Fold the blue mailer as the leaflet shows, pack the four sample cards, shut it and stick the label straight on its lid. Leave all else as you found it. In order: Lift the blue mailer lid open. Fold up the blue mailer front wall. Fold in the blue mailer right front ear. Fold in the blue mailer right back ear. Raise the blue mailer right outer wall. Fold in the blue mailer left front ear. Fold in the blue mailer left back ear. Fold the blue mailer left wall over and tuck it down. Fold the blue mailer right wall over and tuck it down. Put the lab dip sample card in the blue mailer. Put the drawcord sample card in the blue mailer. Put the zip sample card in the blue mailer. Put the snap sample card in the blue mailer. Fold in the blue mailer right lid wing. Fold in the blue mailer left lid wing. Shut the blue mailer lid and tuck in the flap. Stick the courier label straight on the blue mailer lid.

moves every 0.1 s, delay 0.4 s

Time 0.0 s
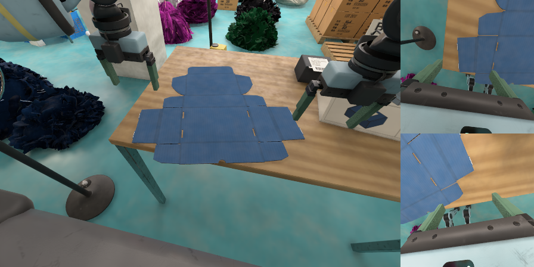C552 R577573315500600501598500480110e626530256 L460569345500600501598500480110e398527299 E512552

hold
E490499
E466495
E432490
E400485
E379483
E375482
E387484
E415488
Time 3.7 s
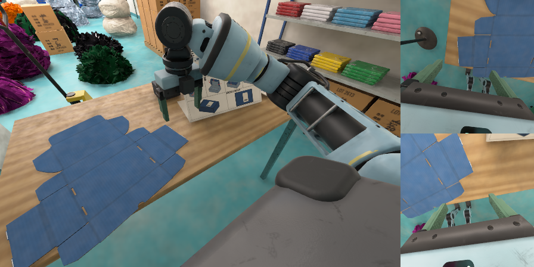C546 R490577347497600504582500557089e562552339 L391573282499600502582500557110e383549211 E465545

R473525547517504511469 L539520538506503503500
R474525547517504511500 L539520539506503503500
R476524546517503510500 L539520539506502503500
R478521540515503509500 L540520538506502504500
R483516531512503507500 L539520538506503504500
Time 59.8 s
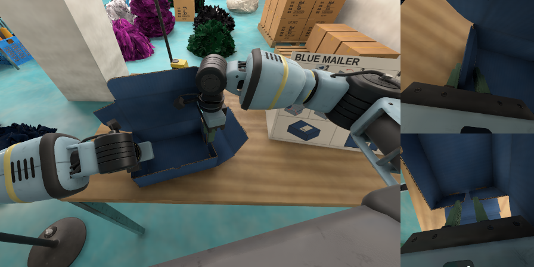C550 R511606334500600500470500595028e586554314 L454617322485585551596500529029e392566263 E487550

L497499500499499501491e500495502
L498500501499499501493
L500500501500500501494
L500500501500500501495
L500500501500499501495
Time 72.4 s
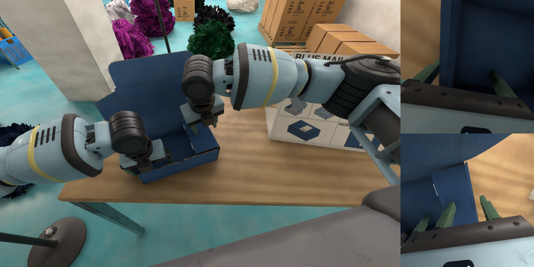C550 R508603339507597522592485536057e582548315 L466622313499599514596497529110e398567268 E487550

R497508501508502511491
R496508501509501507500
R496508501509501503483e503503499
R496512503512501497500
R496517504514500493500
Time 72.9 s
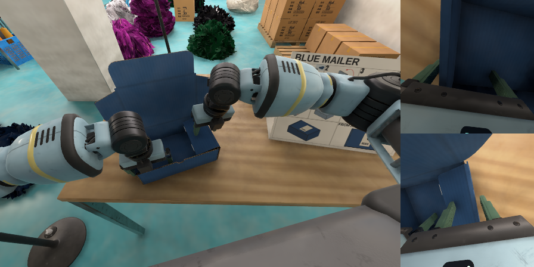C550 R507606340480595524593511536057e594554312 L465622313499599514596497529110e398567268 E487550

R495521506511500494500
R496523507506500498500
R498518507503500500500
R502514507500500501488
R505506506
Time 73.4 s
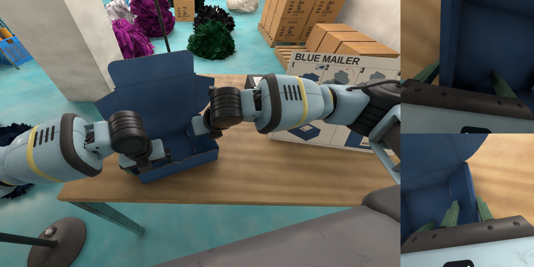C550 R506610341479587544593504536041e594557311 L465621313499599514596497529110e398567268 E487550

R506503504500500500490
R505500504500500500490
R506500504500500499490
R505499504500500498490
R504499503500500498490
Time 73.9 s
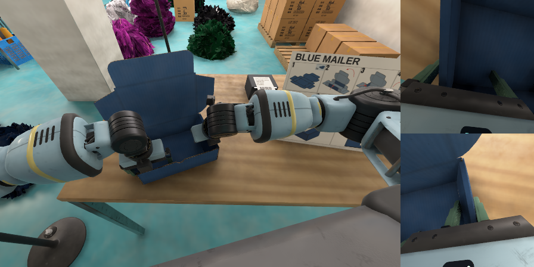C550 R506617344481585549593500536030e593561311 L465621313499599514596497529109e398567268 E487550

R502499503501500498490
R501500502501500498490
R501500502501500499491
R500500502501500499492
R500500501501500499493
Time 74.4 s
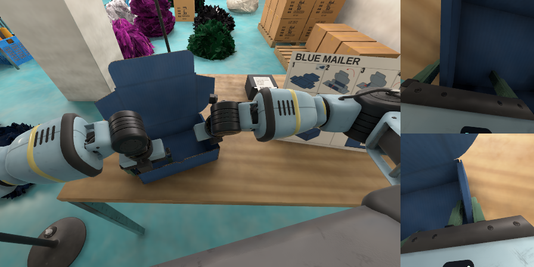C550 R508616344480585548593502537019e596560310 L466621313499599514596497529110e398567268 E487550

R498501501500500499495
R498501501500500499495
R498501500500500500495
hold
R498502500500500500505
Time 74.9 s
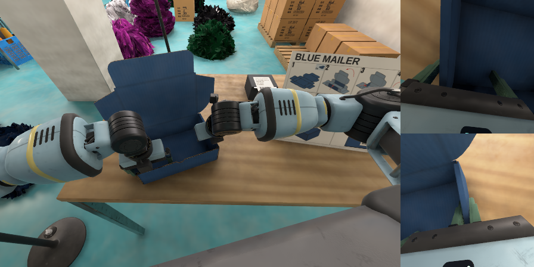C550 R509616344480585549593501536010e596560310 L466621313499599514596497529109e398567268 E487550

R498507500
R498513500
R498520500e497506500
R498522500
R498519499
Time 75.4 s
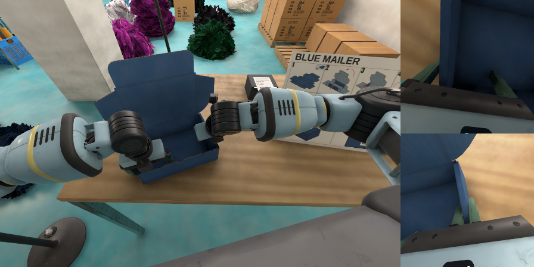C550 R509616345481585550593500536009e595560310 L466621313499599514596497529110e398567268 E487550

R498518500
hold
R498517500
R498517500500500501490
L499498501498500503500
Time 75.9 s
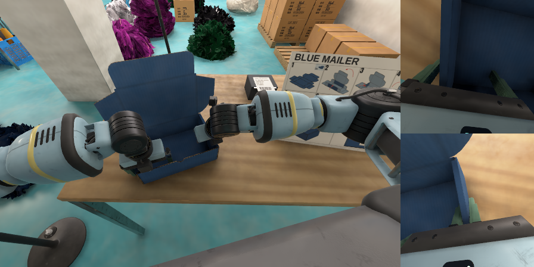C550 R509619345481585549593499536010e595561311 L465621313498599515596497529110e398567269 E487550

L500485502498499503500
R498510500 L502465505499498502500
R498500500 L502450506500497501500e504472509
R499489501 L502444506500497500500e505468509
R499478501500500500500 L502443506500497500490e505469508
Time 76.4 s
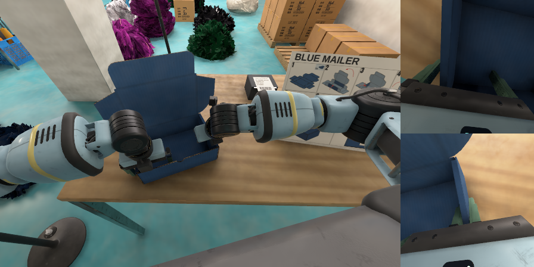C550 R509619345481585549593500536009e595561311 L465620313497599513595499530110e398567269 E487550

R499475496500502499500 L489455502500501497500
R498478491500504500500 L469472499502508492500
R494485479500509500500 L453487496503513488500
R491493466500514500500 L447496494503515486500
R490499459500517500500e470504507 L447500493503515486500
